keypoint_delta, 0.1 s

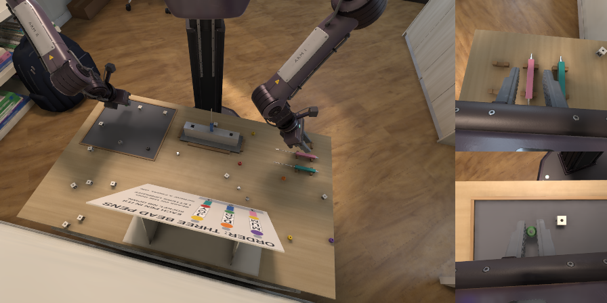R -379 680 616, 7 87 49, 99 0 -14, 14. L 322 645 414, 69 70 -15, -22 0 -98, 32. Base. Camera 786, 5 86 50, 100 -5 0

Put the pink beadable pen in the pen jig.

R512487494502499498476499506 L500500500 B500500500
